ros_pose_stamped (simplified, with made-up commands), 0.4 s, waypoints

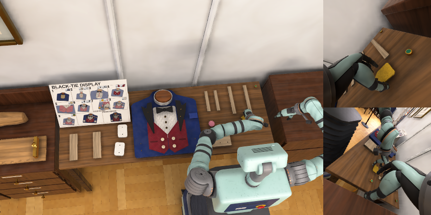R 400 -339 999, -1 0 -100, 21 98 0, 40, tips 13 3 104, 12 76 105, 6 36 63. L 467 -173 885, 2 0 -100, -100 1 -2, 35, tips 13 -7 105, 13 -72 106, 6 -36 62. Base. Camera -230 485 2761, 40 -8 -91, -12 -99 3
right_pose: {position: {x: 0.3995, y: -0.3385, z: 0.9992}, orientation: {x: -0.103, y: -0.995, z: 0.000, w: 0.004}}
right_gripper: {position: 0.0405}
right_thumb: {thumb_x: 0.0126, thumb_y: 0.0029, thumb_z: 0.1044}
right_index: {index_x: 0.0121, index_y: 0.0757, index_z: 0.1052}
right_middle: {middle_x: 0.0055, middle_y: 0.0361, middle_z: 0.0626}
left_pose: {position: {x: 0.4666, y: -0.1726, z: 0.8846}, orientation: {x: -0.703, y: 0.711, z: -0.006, w: 0.009}}
left_gripper: {position: 0.0349}
left_thumb: {thumb_x: 0.0126, thumb_y: -0.0069, thumb_z: 0.1046}
left_index: {index_x: 0.0129, index_y: -0.0723, index_z: 0.1058}
left_middle: {middle_x: 0.0056, middle_y: -0.0364, middle_z: 0.0619}
base: {forward: 0.0000, left: 0.0000, turn_left: 0.000}

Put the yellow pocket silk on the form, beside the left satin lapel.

right_pose: {position: {x: 0.3997, y: -0.3386, z: 0.9992}, orientation: {x: -0.103, y: -0.995, z: 0.000, w: 0.003}}
right_gripper: {position: 0.0406}
right_thumb: {thumb_x: 0.0127, thumb_y: 0.0028, thumb_z: 0.1044}
right_index: {index_x: 0.0121, index_y: 0.0764, index_z: 0.1054}
right_middle: {middle_x: 0.0056, middle_y: 0.0362, middle_z: 0.0618}
left_pose: {position: {x: 0.4663, y: -0.1726, z: 0.8760}, orientation: {x: -0.702, y: 0.712, z: -0.006, w: 0.008}}
left_gripper: {position: 0.0347}
left_thumb: {thumb_x: 0.0126, thumb_y: -0.0067, thumb_z: 0.1046}
left_index: {index_x: 0.0129, index_y: -0.0725, index_z: 0.1058}
left_middle: {middle_x: 0.0056, middle_y: -0.0364, middle_z: 0.0620}
base: {forward: 0.0000, left: -0.0002, turn_left: 0.000}
